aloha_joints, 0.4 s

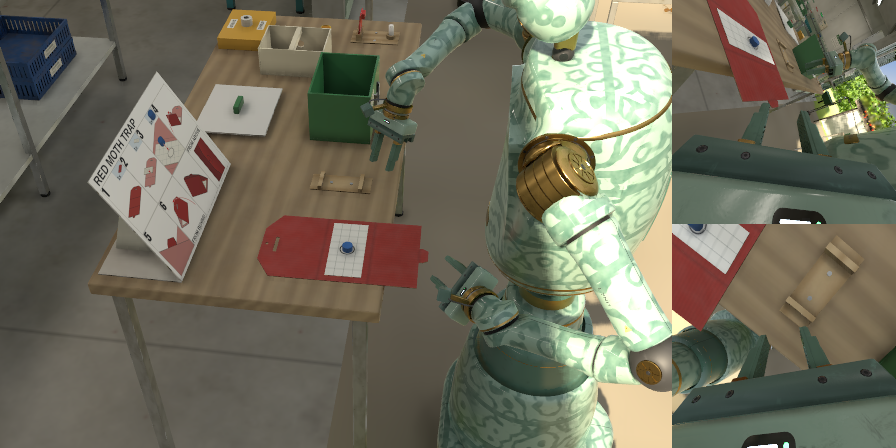R joints 70 65 -89 122 -133 67 -11, 408 -226 74, 19 28 -94, 80 -60 -1, 44. L joints -46 36 -8 133 -82 29 -59, 228 128 82, 54 -80 -25, -49 -54 68, 40. Torso joints 339. Base. Camera 210 1246 1201, 16 -73 -67, -98 -19 -2
[-0.797, 0.637, -0.138, 2.320, -1.434, 0.501, -1.037, 0.36, 1.216, 1.129, -1.548, 2.132, -2.319, 1.170, -0.189, 0.40, 0.339, 0.000, 0.000, 0.000]

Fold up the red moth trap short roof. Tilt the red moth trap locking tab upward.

[-0.799, 0.636, -0.136, 2.320, -1.432, 0.502, -1.041, 0.36, 1.217, 1.128, -1.548, 2.134, -2.321, 1.171, -0.187, 0.40, 0.339, 0.004, -0.013, -0.162]
